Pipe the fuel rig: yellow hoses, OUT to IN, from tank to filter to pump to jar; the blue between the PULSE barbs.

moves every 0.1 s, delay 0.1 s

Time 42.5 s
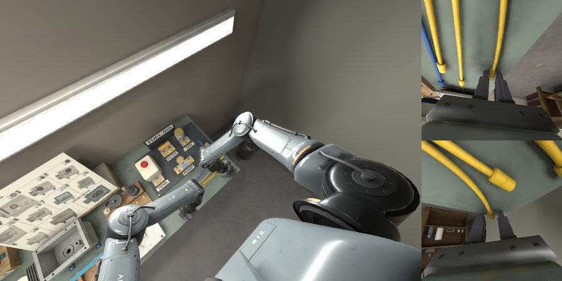C566 R540731295560580495508500600028e538617315 L462731234468588465574500433014e443615234

hold
hold
hold
hold
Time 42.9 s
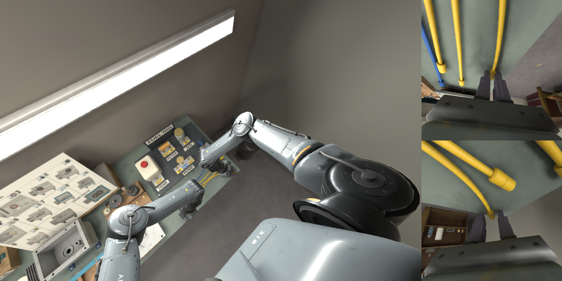C566 R540731295560580495508500600023e538617315 L462731234468588465574500433013e443615234

hold
hold
hold
R499496500500500502500 L500498500502499500500
R498492500500500504500 L500494501504498499500
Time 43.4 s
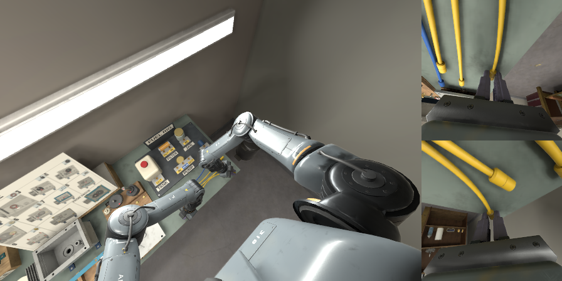C566 R540731295560580495508500600013e538617315 L462731234468588465574500433013e443615234

R495488502501500506500 L499490503507496499500
R492483503501500508500 L497486505511494499500
R486480506501500511500 L494483508514492498500
R478479509500500513500 L491481511516491498500
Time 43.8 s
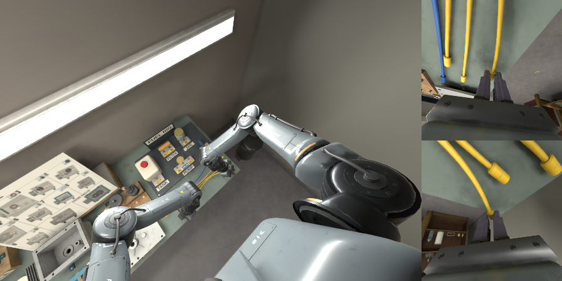C566 R538725296553585496508500600013e543612321 L462727235471592473578507438013e436611233

R472481511500500514500 L488482513516491498500e464488478
R467484513501500514500 L486484515516491498500e464492472
R463487516501500514500 L483487516516491498500
R458489518501499515500 L481489519517491498500
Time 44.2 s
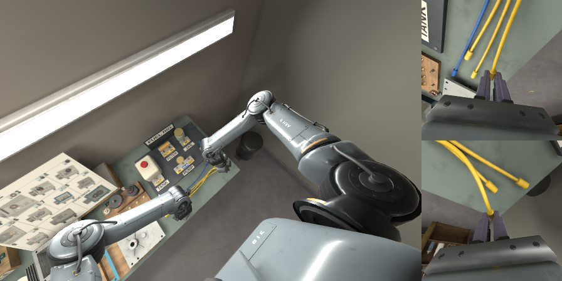C566 R526717301534594497508500600013e550603328 L457719240476597493586517452013e420605224

R455491520501500516500 L480492521517491498500
R452494520501500517500 L479494522516491497500e476498466
R450496522501500517500 L478496523516491497500e479500465
R449497522501500517500 L478498523517491498500
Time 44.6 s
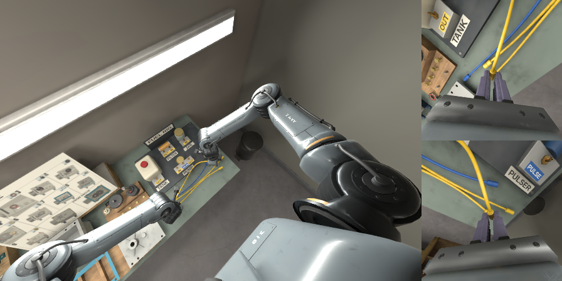C566 R506713309511599499507500600013e553598331 L448715250479597514592524470013e409601212

R448497522502500517500 L478499525517491498500
R448498521502500517500 L478499525517491498500e489503473
R447499521501500517500 L478499525517491498500e492506474
R448499520501500517500 L479500524517492497500e495507478
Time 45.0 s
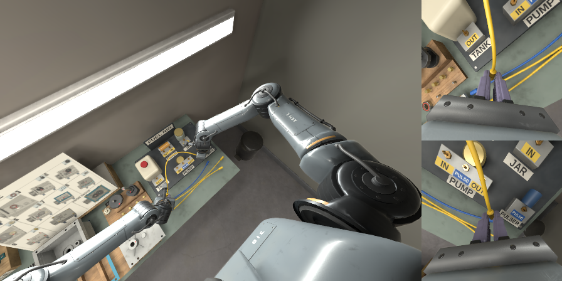C566 R483712319485599501507500600013e552598330 L438714261479591535596526490013e403601201

R449498520501500518500 L479499525517492497500e498509481
R451498518501500518500 L479498523517491498500e500509486
R454498517501500517500 L481497523517491498500e503514487
R456497516502500517500 L483497522517491498500e505516488
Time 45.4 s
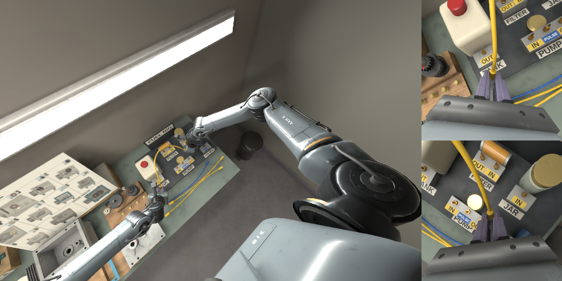C566 R460711328460592502507501600013e548601328 L428713271476581553597523510013e402604193

R460496514502500517500 L484496519517491498500
R465496512501500517500 L486496517517491498500
R469497510501500516500 L488497515517492497500e511520494
R475499508501500516500 L490497513517492497500e514523492
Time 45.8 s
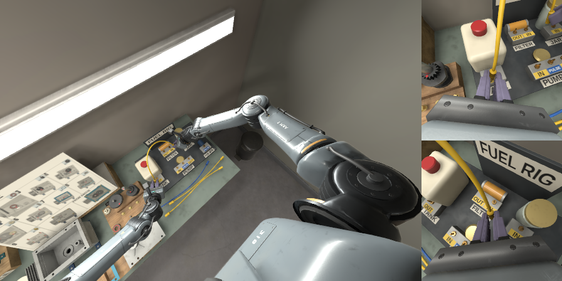C566 R442709335439579504507500600013e544607324 L421711280469566568595514529013e404610190

R482501505501499514500 L492499508515492498500
R489502503501500512500 L496500506512493499500
R494502502500500508500 L498501504509495499500
R498502500500500505500 L498502502505497499500
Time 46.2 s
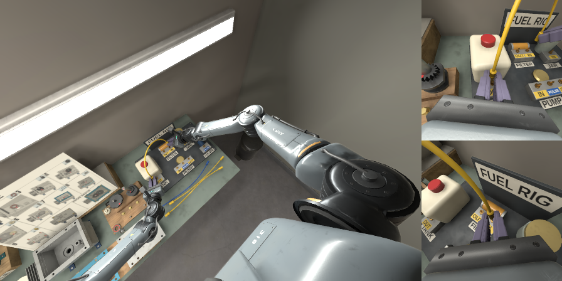C566 R434709338423564505506500600013e542614319 L417711284463551577591503542013e410619188

R499501500 L499501501503498500500
L500500500
hold
hold
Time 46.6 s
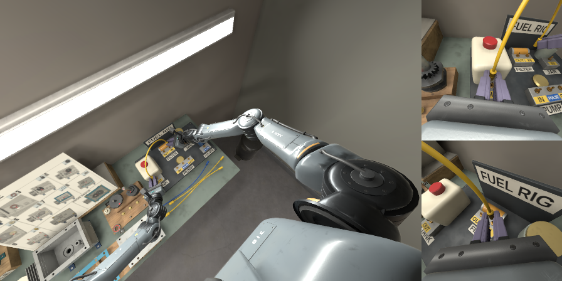C566 R433709338421561505507500600013e543616318 L417711284460547579589500545013e412622188

R500505499 L502504501
R499511498499500501500 L503508502
R499514497498500501500 L504510502
R500515497 L503511501
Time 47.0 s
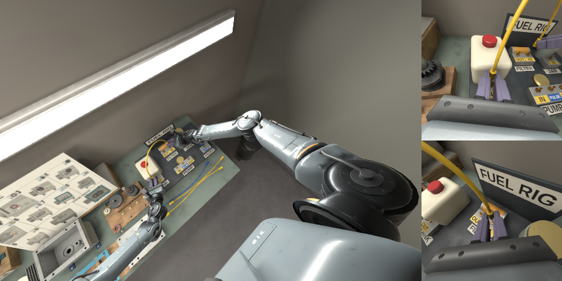C566 R433711338420560505506500600013e541618316 L417713285460547579589500545013e413623189

R499512499 L503510501
R500510500 L501508501
R500507500 L499507500
R500506500 L500505500
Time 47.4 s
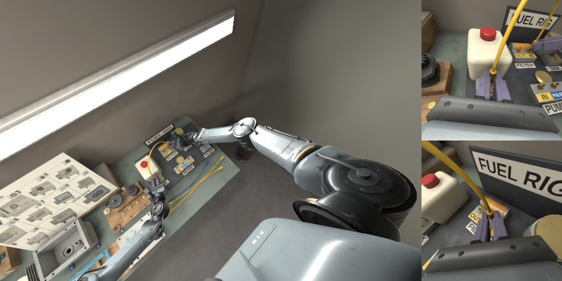C566 R433717337420560504506502600013e538622311 L418717285460547579589500545013e416626191

L500505500499500500500
hold
hold
R500509500 L500509500
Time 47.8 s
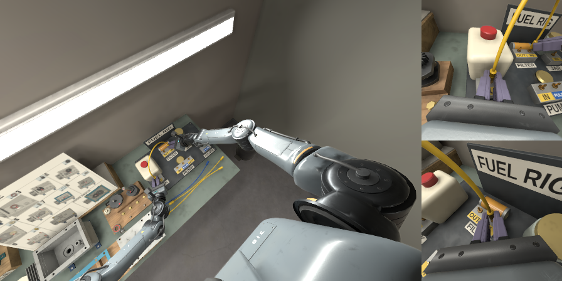C566 R432718338420559504506502600013e537623310 L418718285460547579589500545013e417627191

R500515500 L500514499
R500518500 L499517500
R501520499 L500520499
R501518499500501497500 L500518499
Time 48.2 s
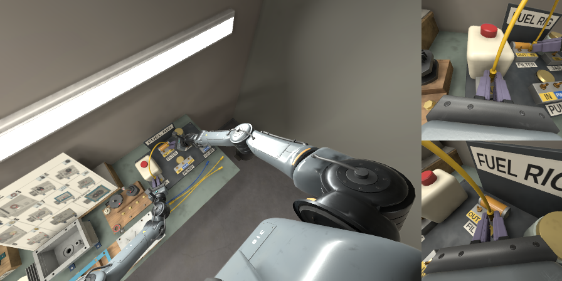C566 R432720338418558503505502600013e535625306 L418720285460545580589500545013e420629191

hold
hold
R501508499 L500507499
R501500499 L500500499
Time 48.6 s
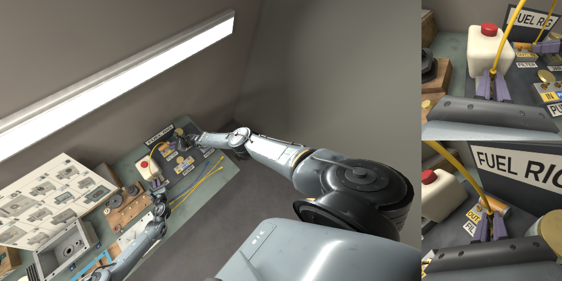C566 R432721338417556503505502600013e534626304 L418721285459543581589499545013e421630191

R501499499 L499498500
L499498500
hold
hold
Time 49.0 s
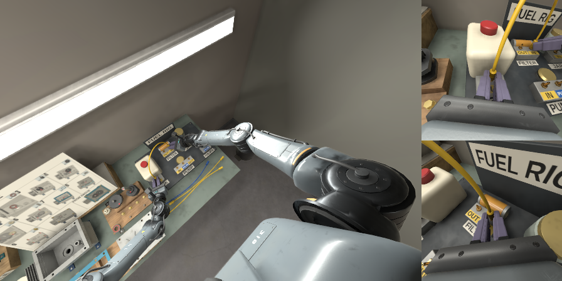C566 R432720337420559504506502600013e535624308 L418720285461548579589500545013e418627191

R500499500500500500515 L499498500500500500515
hold
hold
hold
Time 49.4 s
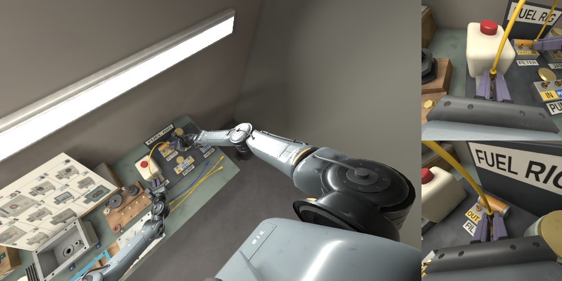C566 R432720337420560504507501600013e535624307 L418720285461548578590500544013e418627191

R501499500
hold
hold
hold
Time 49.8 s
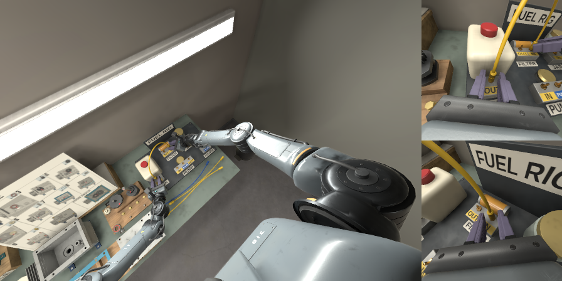C566 R433720338420560504507501600028e536624308 L418720286461548579589500545028e418627191

hold
hold
hold
hold
R502499500500499498500 L501499498498501501500
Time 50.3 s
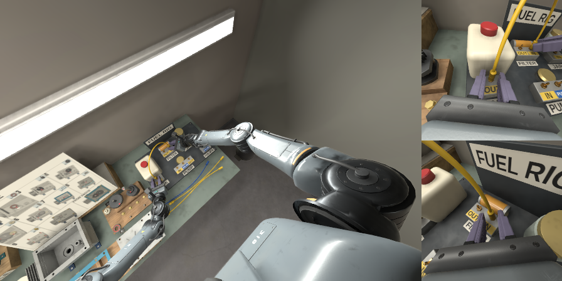C566 R433720337420560504506502600028e536624308 L418720285461548579590500545028e418627191

R505498500501498495500 L502498495495503501500
R511497500502498491500 L504498491491506502500
R517496498503497488500 L506498486488508502500
R521495496504495486500 L509497483486509502500
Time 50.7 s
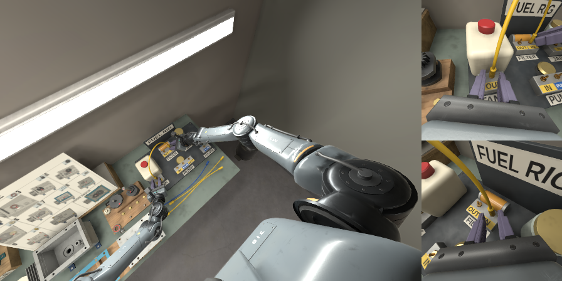C566 R436719337426567504504499600028e538620313 L420719282464555576592507538028e414624189

R525496494504495484500 L509498481484510503500e481478496
R529497492504495484500 L509500481484510503500
R531498492504495484500 L509500481484510503500
R534499490504495484500 L510501480484510503500
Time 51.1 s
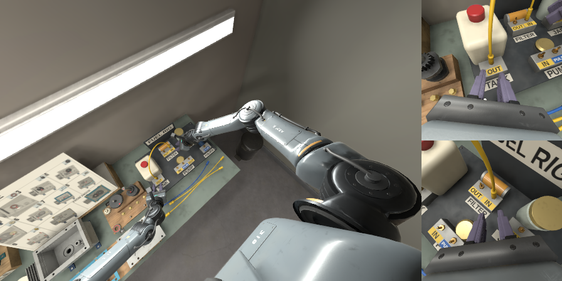C566 R448717334443582504495492600028e542610322 L424718274472570566596518522028e406615187

R535500489504495485500 L508501480484510503500
R536501487504495485500 L509502481484510503500
R538502486504496484500e499484507 L508502481484510503500
R538502486504496484500 L508503480484510503500
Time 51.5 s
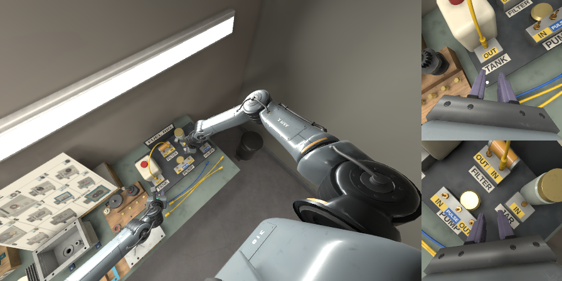C566 R464717329463593506486488598028e545602327 L428719265477583551597526501028e402609186

R538502485503496484500 L508503479483510503500
R539503484503496485500 L509503480483510503500
R539503484504495485500 L508503481484509503500
R538504483504495484500 L507503481484509503500
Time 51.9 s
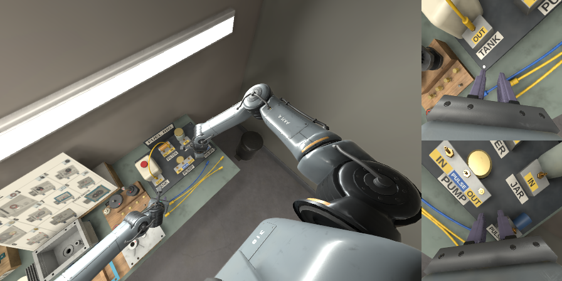C566 R481718322485598510477487596028e544597329 L431720256480592533594528479028e402606189

R536504482503496484500 L507503480484510503500
R534504482503496485500 L507503481484510503500e507500521
R533504482504496485500 L507503482483510503500
R531504483504496485500 L506503484483510503500
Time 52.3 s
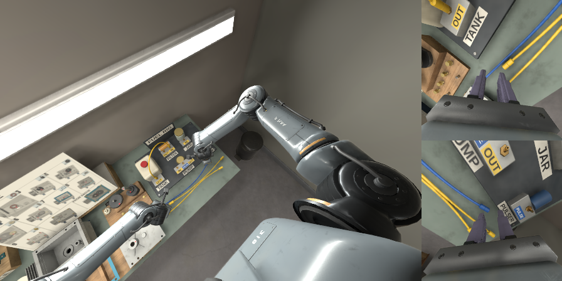C566 R497719315507599515467488594028e541598328 L434721247479597513588525459028e404606196

R529504484503496485500 L505503484484509503500
R528504485503496485500 L505503485484509503500
R525504486503496485500 L505502486484510503500
R522504488503495485500 L504502488484510503500
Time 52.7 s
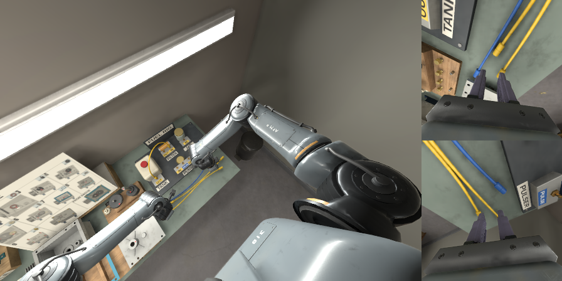C566 R510721308528594521459492591028e533602323 L436722241475596493579517441028e409608206

R519503490503495485500 L503502489484510504500
R515503493504496485500 L503502491485509504500
R511503496503497487500 L503502493486508503500
R506502497502497491500 L501501495489506502500
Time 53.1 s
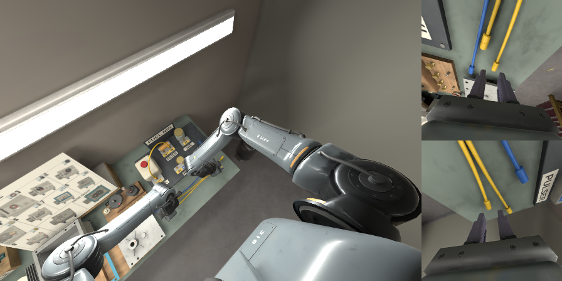C566 R518722304546584528451497587028e524608314 L438723236467591475569505428028e418611216

R503501500502498494500 L501501499494504501500e511499513
L499500500497502501500
R500500500500500499500
hold
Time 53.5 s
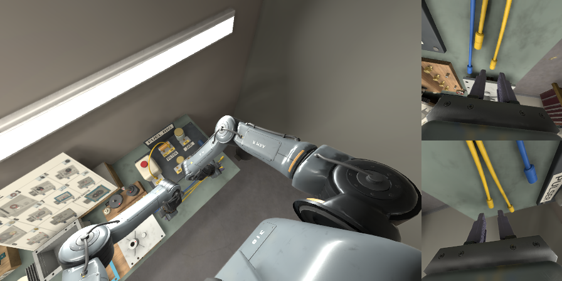C566 R519723304552580531449500586028e520611308 L438723235464588469565500424028e424612222

hold
R500505500 L500506499
R500510500500501500500 L500512499
R500514499 L501515498500501500500
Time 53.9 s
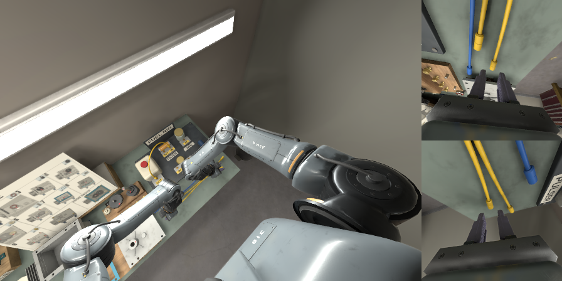C566 R519724304552580531450500586028e520612308 L438725235464588469565500424028e424613222

R500516500 L501515499
R500513500 L500513500
R500508500 L499509501
R500504501
